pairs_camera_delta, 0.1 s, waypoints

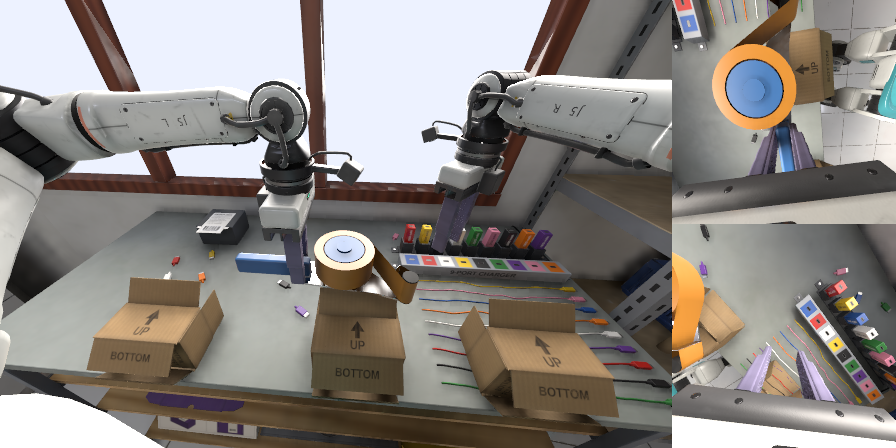R 230 32 464, 0 83 56, 79 -34 51, 46. L -65 83 404, -1 82 57, -7 57 -82, 22. Base. Head 24 34. Camera 484, 0 -82 -57

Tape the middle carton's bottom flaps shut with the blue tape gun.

R: position x=+1 y=+0 z=+1 rotation rx=+0.5 ry=+0.2 rz=-0.1 | L: position x=+2 y=-1 z=+0 rotation rx=-0.1 ry=-0.1 rz=-0.9 grip=-22 | base forward=+0 left=+0 turn_left=+0.0 | head pan=-0.3 tilt=+0.0
